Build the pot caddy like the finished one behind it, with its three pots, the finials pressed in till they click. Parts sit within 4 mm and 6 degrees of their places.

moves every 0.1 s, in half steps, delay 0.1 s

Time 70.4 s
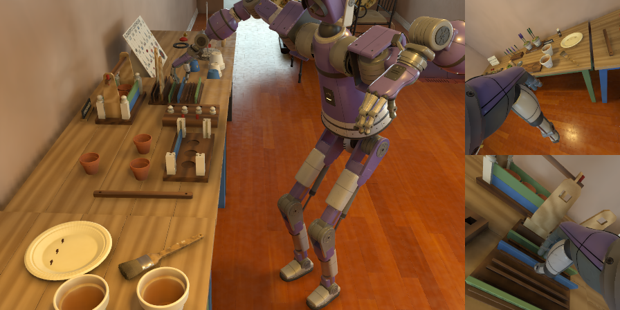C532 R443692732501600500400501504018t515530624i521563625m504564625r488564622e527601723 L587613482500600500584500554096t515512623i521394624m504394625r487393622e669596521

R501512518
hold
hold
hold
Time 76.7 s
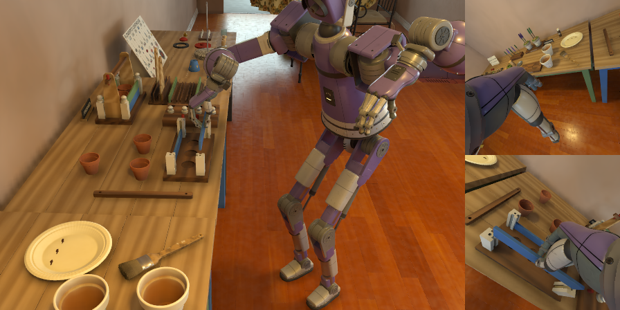C532 R477676592513599497401513497003t516539625i521557624m504556623r488564622e489643669 L587613481500600500584500554096t515512623i521394624m504394625r487393622e669596521

R500502500
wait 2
R500502500
R500506500
R500510500
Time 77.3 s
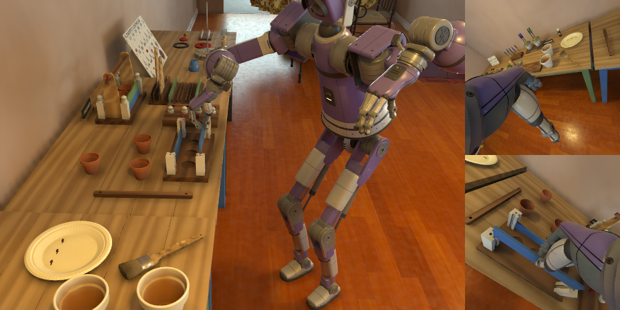C532 R477677592513599496401513497003t516539625i521557624m504556623r488564622e489644668 L587613482500600500584500554096t515512623i521394624m504394625r487393622e669596521

R500512500
R500512500
R500510500
R500508500
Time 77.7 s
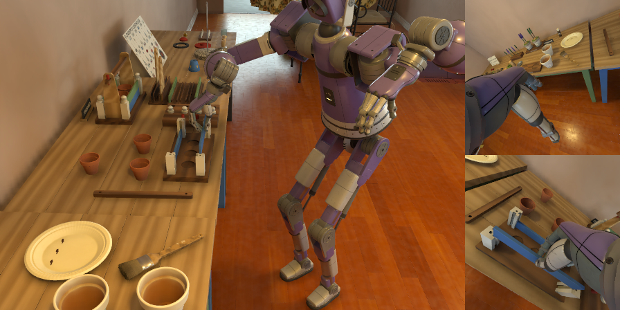C532 R477679592513599496401513497003t516539625i521557624m504556623r488564622e490644669 L587613482500600500584500554096t515512623i521394624m504394625r487393622e669596521

hold
hold
hold
R500514500
R500530500
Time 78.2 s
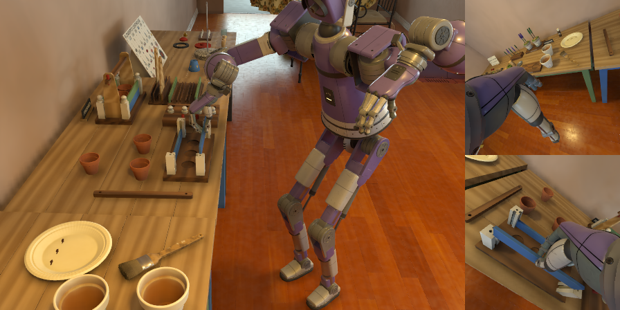C532 R477680592513599496401513497003t516539625i521557624m504556623r488564622e490645669 L587613482500600500584500554096t515512623i521394624m504394625r487393622e669596521

R500544500
R500548500
R500550500
R502550499
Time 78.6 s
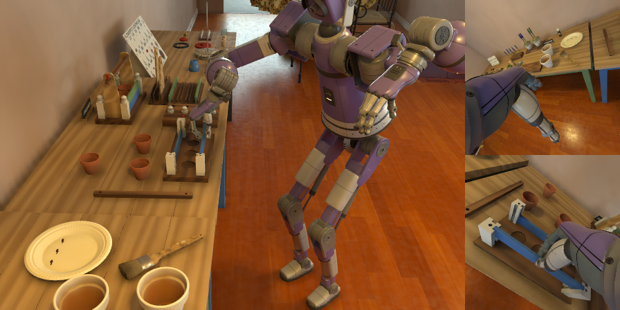C532 R477688592513599496401513497003t516539625i521557624m504556623r488564622e492648670 L587613482500600500584500554096t515512623i521394624m504394625r487393622e669596521

R500542500e506510503
R500528500e504504502
R500514500e501502502
R500506500
